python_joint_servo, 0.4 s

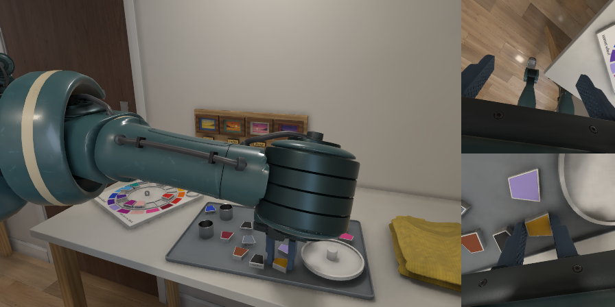R joints 92 122 -113 115 -100 72 23, 184 -542 22, 0 1 -100, -47 -88 -1, 33. L joints 103 35 -93 89 -79 95 -126, 499 161 222, 0 0 -100, 0 -100 0, 110. Torso joints 396. Base. Camera -356 -425 450, 95 -2 -32, -3 -100 -2
right.servo_j([1.614, 2.126, -1.972, 2.013, -1.747, 1.255, 0.405])
right.gripper.move(0.033)
left.servo_j([1.800, 0.616, -1.620, 1.559, -1.386, 1.656, -2.195])
left.gripper.move(0.110)
torso.move(0.396)
base.move(0.000, 0.000, 0.000)

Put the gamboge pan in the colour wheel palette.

right.servo_j([1.607, 2.137, -1.931, 2.028, -1.731, 1.286, 0.402])
right.gripper.move(0.028)
left.servo_j([1.800, 0.618, -1.620, 1.560, -1.386, 1.656, -2.195])
